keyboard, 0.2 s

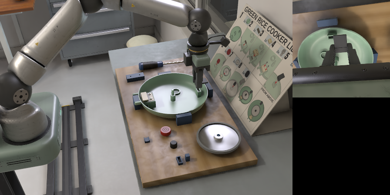R 127 671 966, 0 100 -1, 17 -1 -98, 26. Camera 778, -4 60 80, 100 7 0

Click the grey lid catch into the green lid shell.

> d5 f10 w19 x16
